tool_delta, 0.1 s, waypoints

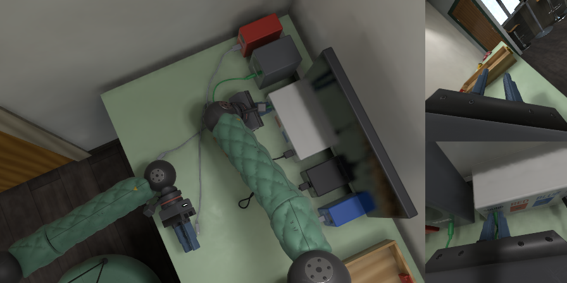R 180 1280 304, 68 68 29, 39 0 -92, 9. L -36 1222 -92, 42 2 -91, -50 84 -21, 34. Base. Camera 2133, 2 99 16, 100 -2 0

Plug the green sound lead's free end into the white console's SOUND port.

R500500500500499500520 L498498499496495497500 B500500500
